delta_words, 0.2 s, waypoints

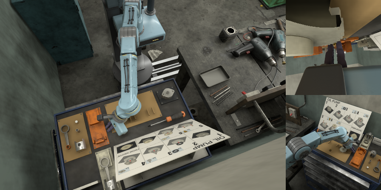R -148 859 203, -57 74 -36, 53 0 -85, 8. Base. Camera 874, 2 91 41, 100 -3 0

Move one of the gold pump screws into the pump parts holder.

R right 11 up 23 away 11 ccw 3 close 8 B500500500
